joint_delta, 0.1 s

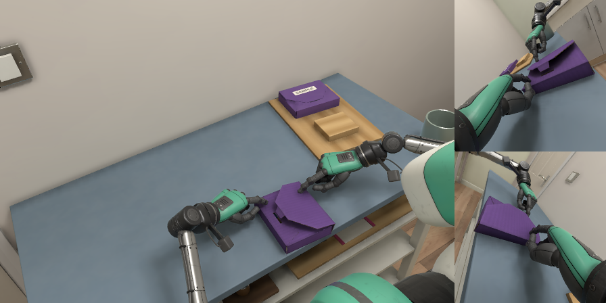R joints 54 53 -57 104 97 -39 -38, 514 -72 23, 15 34 -93, 37 85 37, 0, tips 32 78 95, 29 109 121, 5 41 64, -10 38 59, -22 37 54. L joints 32 33 -14 92 88 -72 -58, 535 144 13, 13 -38 -91, -30 86 -41, 0, tips 33 -78 94, 29 -110 121, 5 -40 64, -10 -37 59, -22 -37 54. Torso joints 219. Base. Camera -66 415 822, 70 -28 -66, -43 -90 -8

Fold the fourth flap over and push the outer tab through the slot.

R499497499496499499497500t500500499i500500501m500500500r500500501l500500500 L503501494498491499503500t500500500i499508502m500500500r500500500l500499500
